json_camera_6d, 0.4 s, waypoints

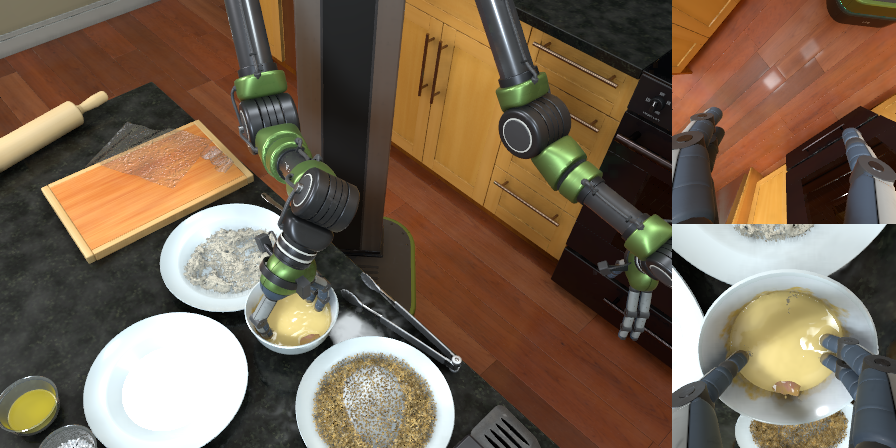R -72 149 998, -1 67 75, 77 -47 43, 78, tips 0 -48 145, 12 47 147, -12 48 147. L 579 158 1252, -1 66 75, 7 -75 66, 126, tips 0 75 145, 12 -74 147, -12 -74 147. Camera 1809, 1 -67 -75
{"right": {"position": [-0.072, 0.149, 0.998], "rotation": [-0.639, -0.578, 0.507, 0.769, -0.471, 0.433], "gripper": 0.078, "thumb": [0.000, -0.048, 0.145], "index": [0.012, 0.047, 0.147], "middle": [-0.012, 0.048, 0.147]}, "left": {"position": [0.579, 0.158, 1.252], "rotation": [-0.997, -0.061, 0.039, 0.072, -0.745, 0.663], "gripper": 0.126, "thumb": [0.000, 0.075, 0.145], "index": [0.012, -0.074, 0.147], "middle": [-0.012, -0.074, 0.147]}}

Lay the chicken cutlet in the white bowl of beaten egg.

{"right": {"position": [-0.072, 0.141, 0.988], "rotation": [-0.640, -0.578, 0.506, 0.769, -0.471, 0.433], "gripper": 0.078, "thumb": [0.000, -0.049, 0.145], "index": [0.012, 0.046, 0.147], "middle": [-0.012, 0.048, 0.147]}, "left": {"position": [0.579, 0.158, 1.252], "rotation": [-0.997, -0.060, 0.040, 0.072, -0.745, 0.664], "gripper": 0.126, "thumb": [0.000, 0.075, 0.145], "index": [0.012, -0.074, 0.147], "middle": [-0.012, -0.074, 0.147]}}
